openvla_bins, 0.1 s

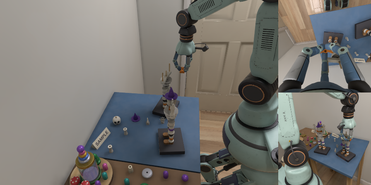R 229 -121 1002, 8 81 59, -78 42 -47, 8, tips 0 -5 147, 7 5 147, -19 12 147. Base. Camera 1549, -8 -81 -59

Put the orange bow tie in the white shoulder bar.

114 121 118 128 131 130 0 128 128 128 128 128 128 128 128 128 128 128 128
